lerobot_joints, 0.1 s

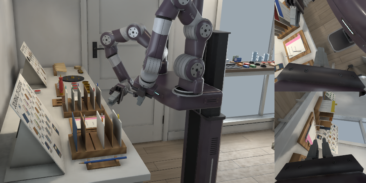R joints 36 48 48 116 -84 -83 42, 328 -114 945, 61 77 -17, -12 30 95, 17. L joints 8 -11 41 136 65 35 -19, 242 96 1006, 3 -52 -85, -77 54 -35, 0. Torso joints 752. Base. Camera 645 1284 1426, -30 -91 -28, -95 30 3
{"right_j1.pos": 36.5, "right_j2.pos": 47.8, "right_j3.pos": 47.6, "right_j4.pos": 115.6, "right_j5.pos": -83.6, "right_j6.pos": -82.7, "right_j7.pos": 42.2, "right_grip.pos": 18, "left_j1.pos": 8.2, "left_j2.pos": -10.7, "left_j3.pos": 40.7, "left_j4.pos": 136.5, "left_j5.pos": 65.0, "left_j6.pos": 35.4, "left_j7.pos": -18.9, "left_grip.pos": 0, "t1.pos": 752.3, "forward.pos": 0.0, "left.pos": 0.0, "turn_left.pos": 0.0}

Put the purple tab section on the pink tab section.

{"right_j1.pos": 41.2, "right_j2.pos": 35.0, "right_j3.pos": 41.8, "right_j4.pos": 122.2, "right_j5.pos": -96.1, "right_j6.pos": -76.0, "right_j7.pos": 42.5, "right_grip.pos": 18, "left_j1.pos": 8.2, "left_j2.pos": -10.9, "left_j3.pos": 40.8, "left_j4.pos": 136.6, "left_j5.pos": 65.1, "left_j6.pos": 35.3, "left_j7.pos": -19.0, "left_grip.pos": 0, "t1.pos": 752.3, "forward.pos": 0.1, "left.pos": 0.0, "turn_left.pos": 0.0}
